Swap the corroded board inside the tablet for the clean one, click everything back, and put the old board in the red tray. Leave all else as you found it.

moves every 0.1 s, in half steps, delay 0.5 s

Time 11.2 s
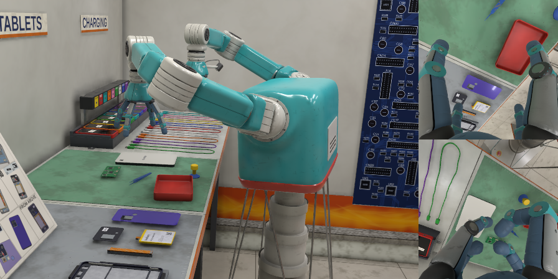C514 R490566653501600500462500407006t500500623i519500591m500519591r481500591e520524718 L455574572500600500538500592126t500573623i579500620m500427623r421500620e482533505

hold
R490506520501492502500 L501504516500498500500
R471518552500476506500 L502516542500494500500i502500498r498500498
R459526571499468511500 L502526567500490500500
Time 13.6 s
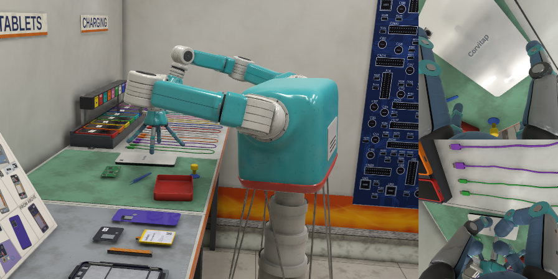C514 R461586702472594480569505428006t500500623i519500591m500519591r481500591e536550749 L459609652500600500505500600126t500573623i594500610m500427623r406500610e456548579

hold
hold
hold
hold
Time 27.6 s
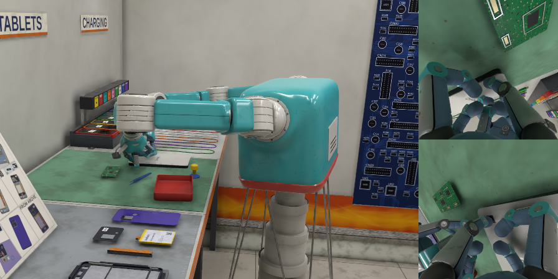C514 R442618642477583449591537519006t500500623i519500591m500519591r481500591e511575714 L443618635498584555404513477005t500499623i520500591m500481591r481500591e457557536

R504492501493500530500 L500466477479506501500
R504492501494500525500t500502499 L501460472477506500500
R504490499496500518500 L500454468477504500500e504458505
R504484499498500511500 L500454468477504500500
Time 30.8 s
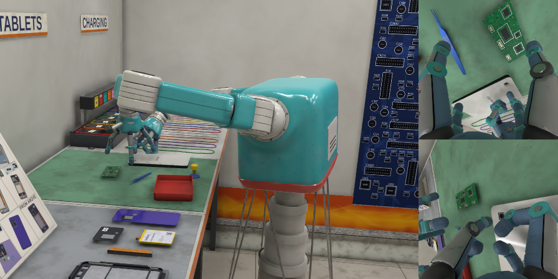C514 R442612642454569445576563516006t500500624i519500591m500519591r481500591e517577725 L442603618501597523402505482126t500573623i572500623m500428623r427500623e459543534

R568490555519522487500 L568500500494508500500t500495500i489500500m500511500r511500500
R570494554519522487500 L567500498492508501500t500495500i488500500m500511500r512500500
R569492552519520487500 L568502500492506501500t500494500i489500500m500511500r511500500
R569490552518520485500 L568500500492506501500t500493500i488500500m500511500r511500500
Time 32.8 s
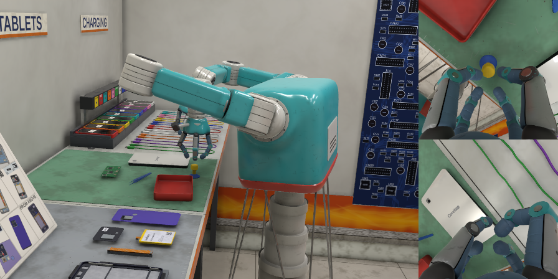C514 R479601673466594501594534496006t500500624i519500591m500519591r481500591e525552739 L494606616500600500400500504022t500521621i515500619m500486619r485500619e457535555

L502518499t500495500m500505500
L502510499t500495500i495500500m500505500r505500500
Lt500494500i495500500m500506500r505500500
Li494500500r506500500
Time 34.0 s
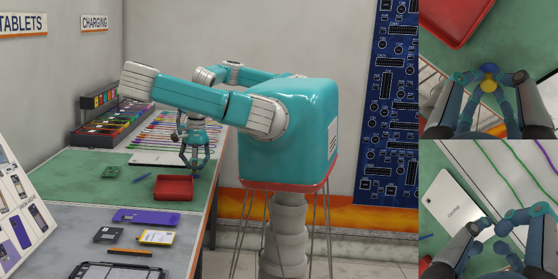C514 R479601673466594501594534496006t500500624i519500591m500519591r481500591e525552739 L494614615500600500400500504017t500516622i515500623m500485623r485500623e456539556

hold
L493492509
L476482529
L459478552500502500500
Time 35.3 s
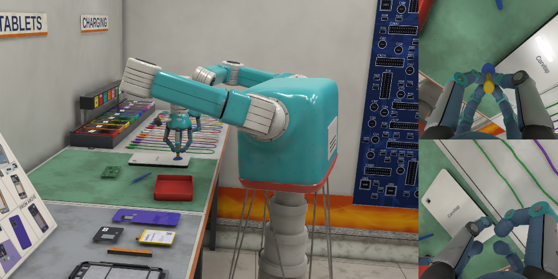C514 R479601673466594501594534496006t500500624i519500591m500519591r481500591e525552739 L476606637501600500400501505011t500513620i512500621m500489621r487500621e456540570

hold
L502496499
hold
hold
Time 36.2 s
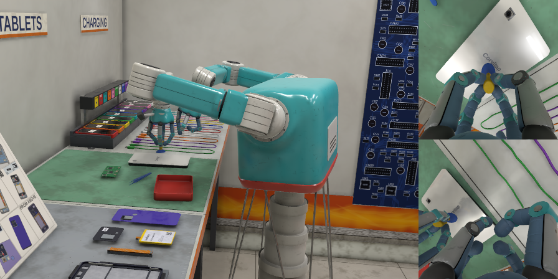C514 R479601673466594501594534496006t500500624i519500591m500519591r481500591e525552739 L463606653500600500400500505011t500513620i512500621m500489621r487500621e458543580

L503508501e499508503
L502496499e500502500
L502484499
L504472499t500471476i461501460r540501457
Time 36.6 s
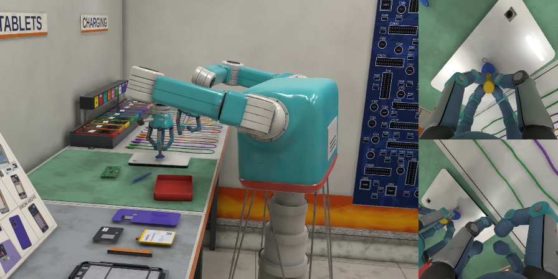C514 R479601673466594501594534496006t500500624i519500591m500519591r481500591e525552739 L463612652499600502400499507011t500513620i512500621m500489621r487500621e457545579

L504466499
L502478499
hold
hold
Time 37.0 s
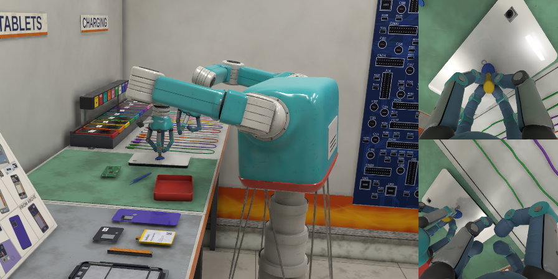C514 R479602673466594501594534496006t500500624i519500591m500519591r481500591e525552739 L463612652499600502400499507011t500513620i512500621m500489621r487500621e457545580

hold
hold
hold
L482498479500506500500
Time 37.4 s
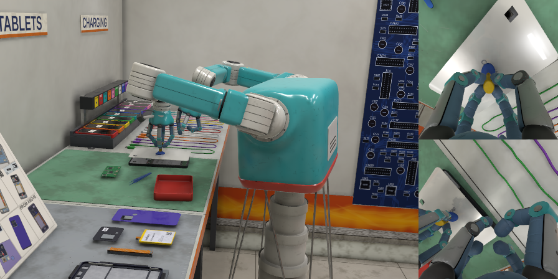C514 R479601673466594501594534496006t500500624i519500591m500519591r481500591e525552739 L463608652499600502400499507011t500513620i512500621m500489621r487500621e457542579

L460500459500510500500
L444502441500512500500
L435502434500512500500
L431500429500512500500
L429500429500512500500
L429498429500512500500i461501460m499539460r540501456
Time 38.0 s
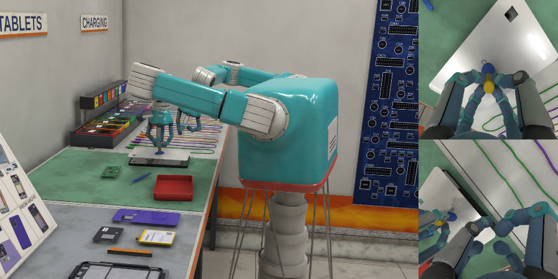C514 R479601673466594501594534496006t500500624i519500591m500519591r481500591e525552739 L460608649499600502400499510011t500513620i512500621m500489621r487500621e456543575

L431496429500510500500i461501460m499539460r540501456
L431496429500510500500i461501460m499539460r540501456
L432498431500512500500i461501460m499539460r540501456
L430498431498512501500i461501460m499539460r540501456
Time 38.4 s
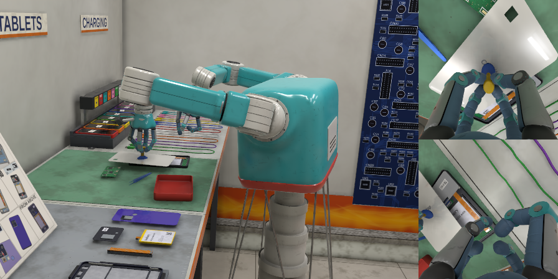C514 R479601673466594501594534496006t500500624i519500591m500519591r481500591e525552739 L445609635500600502402499519011t500513620i512500621m500489621r487500621e455545561

L431496429498512501500i461501460m499539460r540501456
L431496429501512502500i461501460m499539460r540501456
L431498429501512502500i461501460m499539460r540501456
L430498431500512500500i461501460m499539460r540501456
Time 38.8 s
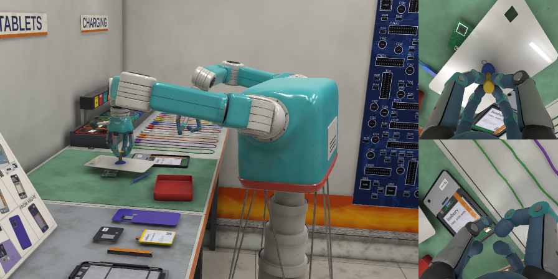C514 R479601673466594501594534496006t500500624i519500591m500519591r481500591e525552739 L429609620500600502404500527011t500513620i512500621m500489621r487500621e455547550

L433500434500512500500i461501460m499539460r540501456
L448506448500512500500i461501460m499539460r540501456
L466512463500512500500i461502460m499538460r540501456
L483516481i461502461m499538461r540501456
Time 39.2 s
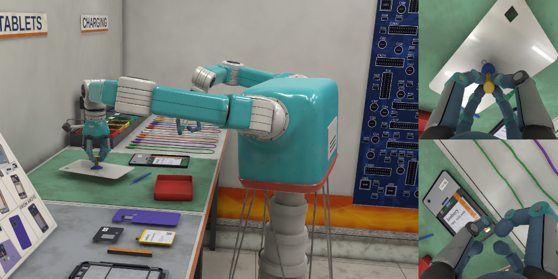C514 R479601673466594501594534496006t500500624i519500591m500519591r481500591e525552739 L413609605500600502407499536011t500513620i512500621m500489621r487500621e456549544

L496518495i461502461m499538461r540501456
L503516501i461502461m499538461r540501456
L503510501i461502461m499539461r540501456
L502506499i461502461m499538461r540501456
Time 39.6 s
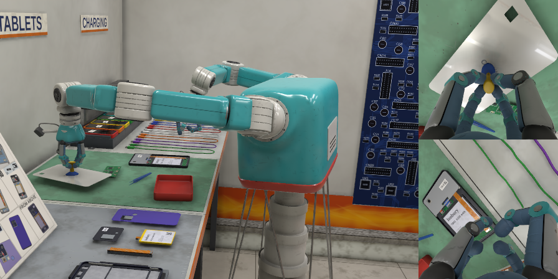C514 R479601673466594501594534496006t500500624i519500591m500519591r481500591e525552739 L399610592501600502410500544011t500513620i512500621m500489621r487500621e455552544

L501504497503500501500i461502461m499538461r540501456
L502506495515500506500i461502461m499538461r540501456
L504504492527500510500i461502461m499538461r540501456
L503504490533500510500i461502461r540501456
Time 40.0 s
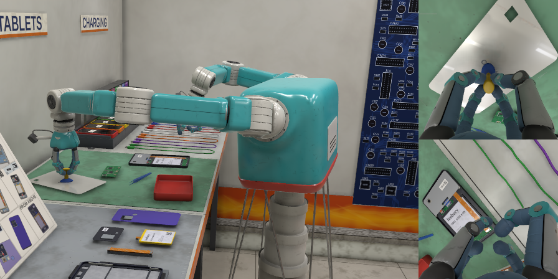C514 R479601673466594501594534496006t500500624i519500591m500519591r481500591e525552739 L398614591501600502411500546011t500513620i512500621m500489621r487500621e455554545

L503504490536500511500i462502461m499538462r540502455
L503504490534500512500i462502462m499538463r540502455e523508439
L503504490534500512500i462502463m499537464r540502455
L504504488536502511500t500469475i463502465m499537465r541502455
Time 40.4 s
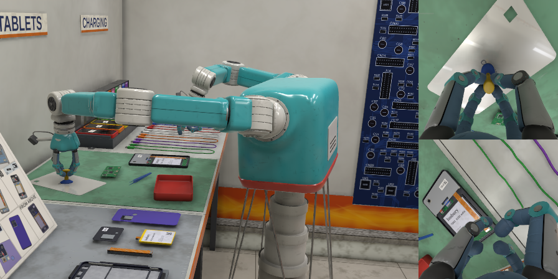C514 R479601673466594501594534496006t500500624i519500591m500519591r481500591e525552739 L398615591498599510411494546011t500513621i512500621m500489621r487500621e456554538

L506504485536502513500i463502465m499536466r541502454
L506504485536500513500t500469474i463502466m499536467r541502453
L507504485536500511500t500468473i464502466m499536467r542502452
L507504485537500510500i463502465m499536466r541502452
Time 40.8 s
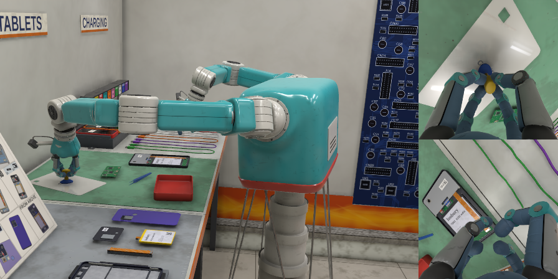C514 R479601673466594501594534496006t500500624i519500591m500519591r481500591e525552739 L398615590490593534413476542011t500514621i511500619m500490619r487500621e461556525

L506498487531500510500i463502464m499537465r541502453
L504474492507500502500i463502464m499537465r541502453
L502452499484500495500i462502464m499537465r541502453
L501460502484500495500i462502464m499537465r541502453
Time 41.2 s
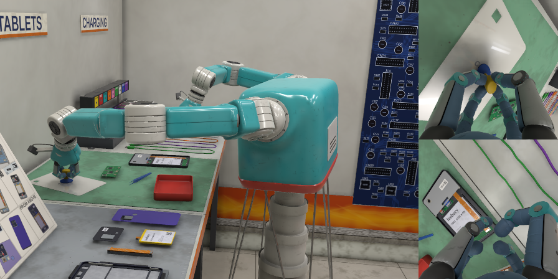C514 R479601673466594501594534496006t500500624i519500591m500519591r481500591e525552739 L399615588483580557415458533011t500514621i511500620m500490620r487500622e467560514

Li462502464m499537465r541502453
L501498496497500499500i462502464m499537465r541502453
Li462502463m499537465r541502452
Li462502463m499537465r541502452
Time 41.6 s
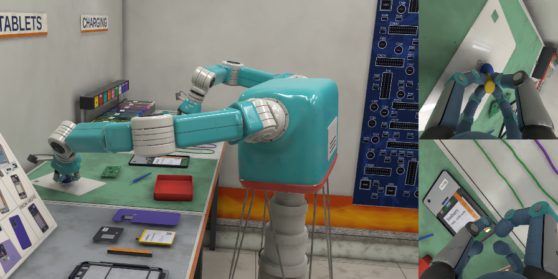C514 R479601673466594501594534496006t500500624i519500591m500519591r481500591e525552739 L399611586480572567417452528011t500513621i512500620m500489620r487500621e470559511

Li462502463m499537465r541502452
Li462503463m499537465r541502452
R500504487 L511494513497502499500i462503464m499537466r541502452
R496514465 L525488536489506499500i462503464m499537466r541502452
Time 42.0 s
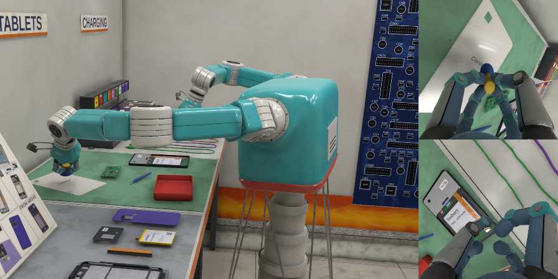C514 R479601673466594501594534496006t500500624i519500591m500519591r481500591e525552739 L399609586482576562416455531011t500513621i512500620m500489620r487500621e469558512

R492524446 L539486557483510500500i462503464m499537466r541502452
R489532432 L550490576480512498500i462503464m499537465r541502452
R488536422 L557494586480510496500t499469473i462503464m498537465r541502452
R486536418 L560496587482510496500i462503464m498537466r541502452e471482550
R488532430 L559496585482512498500i462503464m498537466r541502452e472482559
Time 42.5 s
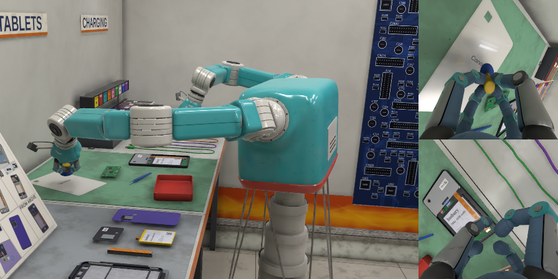C514 R478602671466594501594534496006t500500624i519500591m500519591r481500591e523553737 L401608588483578561416456533011t500513621i512500620m500489620r487500621e468557513

R492524448 L559496585482512498500i462503464m498537466r541502452
R498520469 L560496587482510498500i462503464m498537465r541502451
R500518487 L558494588482510498500i462503464m498537465r541502451
R501518497 L560496587480512498500i462503464m498537466r541502451
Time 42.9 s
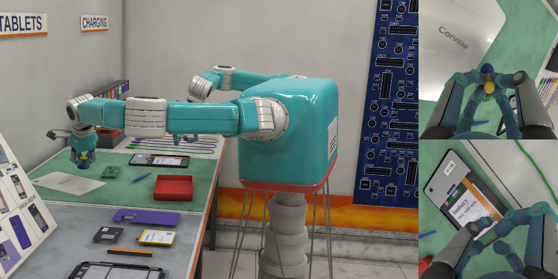C514 R476610656466594501594534496006t500500624i519500591m500519591r481500591e513558722 L412607605489586550419463545011t500513621i512500620m500489621r487500621e463553522

R502516499500500500500 L558496588480512498500i462503464m498537466r541502451
R502514499 L558496588482510498500i462503464m498537466r541502451
R502516499 L560496587482510498500i462503464m498537466r541502451
R503514501e500506500 L554496577482510498500i462503464m498537466r541502451e504486602
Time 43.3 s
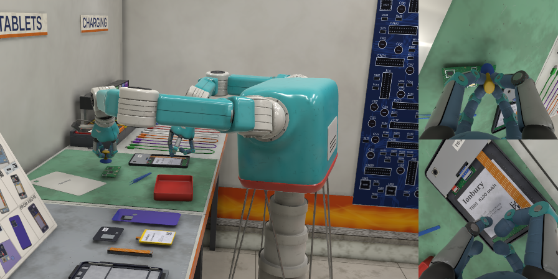C514 R474616646466594501594534496006t500500624i519500591m500519591r481500591e510561715 L425607623494592538423471557011t500513621i512500621m500489621r487500621e457550538

R504514501t500499500e500510500 L542496560482510498500i462503464m498537466r541502451
L525498536487508498500i462503464m498537466r541502451
L510498516493504498500i462503464m498537466r541502451
Li462503464m498537466r541502451
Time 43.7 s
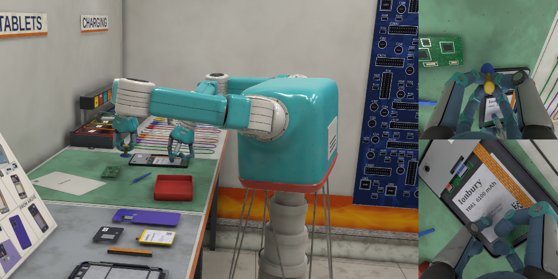C514 R473619646465594501594535496005t500500623i519500591m500519591r481500591e510563715 L438607642498597525428482567011t500513621i512500621m500489621r487500621e454549560

Li462503464m498537466r541502450
Lt499469472i462503464m498537466r541502450
Li462503464m498537466r541502450
Rt500499501 Li462503464m498537466r541502450
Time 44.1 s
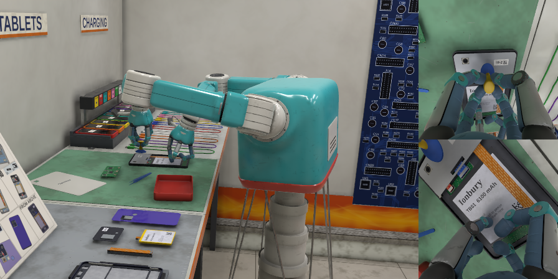C514 R473620646465594501593535496006t500500623i519500591m500519591r481500591e510563715 L446607653500599513432491573011t500513621i512500621m500489621r487500621e455547574

L497496499t499469473i462503464m498537466r540502451
Li462503464m498537466r540502451
Li462503464m498537466r540502451
Rt500499502 Li462503464m498537466r540502451
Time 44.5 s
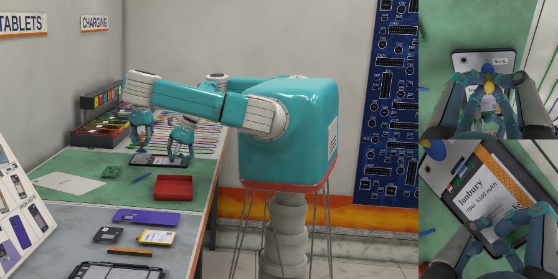C514 R474620646465594501593535496006t500500622i519500591m500519591r481500591e510563715 L446607653501599513432491573011t500513621i512500621m500489621r487500621e455547574

Li462503464m498537466r540502451
R503514501 L500500500498500501500i462503464m498537466r540502451
R503518501 L501514502492502501500i462503464m498537466r540502451
R503522501 L499528503485502501500i462503464m498537466r540502451
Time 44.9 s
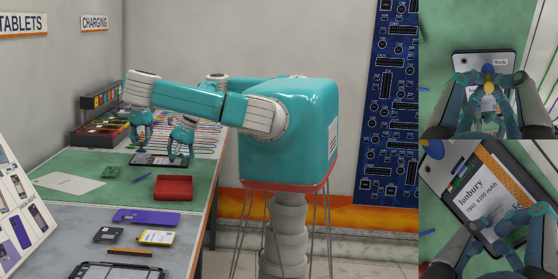C514 R474620646465594501593535496005t500500622i519500591m500519591r481500591e510563715 L446607653501599513432491573011t500513621i512500621m500489621r487500621e455547574

R503524503 L498528501487502500500i462503464m498537466r540502451
L500520500i462503464m498537466r540502451
L500518500500500500500i462503464m498537467r540502451
Rt500497501 L500514500i462503464m498537467r540502451
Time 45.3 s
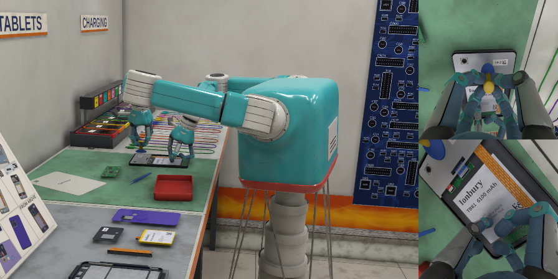C514 R473619645464593501593536496004t500502623i519500591m500519591r481500591e510563715 L446608653500599510433493574011t500513621i512500621m500489621r487500621e456547575

L499506496508500499500i462503464m498537467r540502453
Rt500496501 L497498492515500499500t499470475i462503464m498537467r540502453
L497494492513500500500t499470474i462503464m498536467r540502453
Rt500496503 L499488496508500499500i462503464m498536467r540502453
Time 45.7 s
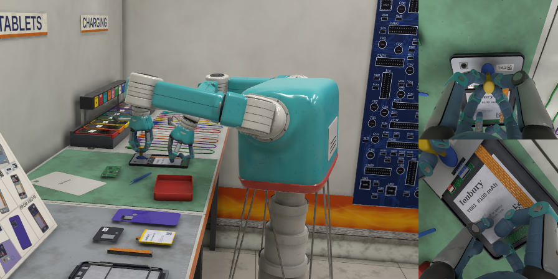C514 R473619645464593501593536496004t500502623i519500591m500519591r481500591e510563715 L446613653500600505433497574011t500513621i512500621m500489621r488500621e456550579

Rt500498502 L499484498t499469472i462503464m498536467r540502452
L500484500i462503464m498536467r540502452
Rt500497503 L498490501502500499500i462503464m498536467r540502452
Lt499470474i462503464m498537467r540502453
